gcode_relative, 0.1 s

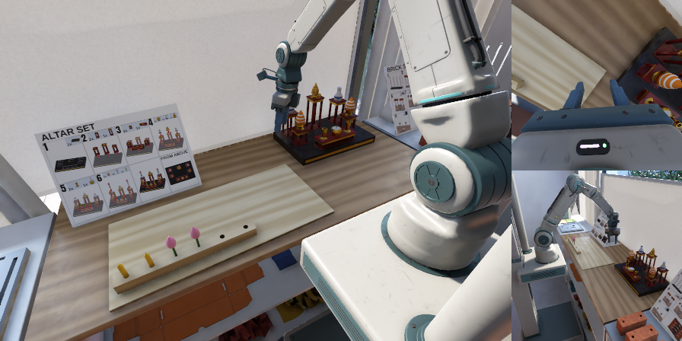R 582 37 197, 11 9 -99, 66 -75 0, 49. Base. Camera -99 413 587, 74 -30 -60, -41 -91 -6

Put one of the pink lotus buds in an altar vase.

G91 G1 X-13.7 Y19.6 Z-1.8 A0.8 B-0.8 C-2.8 S46.0
